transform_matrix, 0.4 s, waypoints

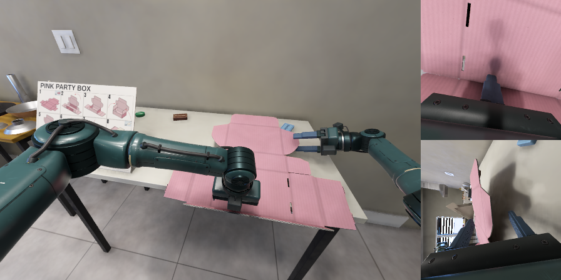R 654 -341 849, 42 85 -32, 26 -45 -86, 75. L 430 -72 787, 28 -6 -96, -20 -98 0, 0. Base. Camera 118 -1 1212, 84 -1 -54, -1 -100 0
right matrix: 0.868 0.263 0.421 0.654 -0.277 -0.447 0.850 -0.341 0.412 -0.855 -0.315 0.849; gripper: 0.075
left matrix: 0.938 -0.204 0.281 0.430 -0.196 -0.979 -0.056 -0.072 0.286 -0.002 -0.958 0.787; gripper: 0.000
base: 0.000 0.000 0.000

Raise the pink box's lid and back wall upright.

right matrix: 0.867 0.263 0.422 0.660 -0.278 -0.447 0.850 -0.325 0.412 -0.855 -0.314 0.847
left matrix: 0.939 -0.204 0.278 0.434 -0.196 -0.979 -0.057 -0.074 0.284 -0.001 -0.959 0.801
base: 0.000 0.000 -0.001
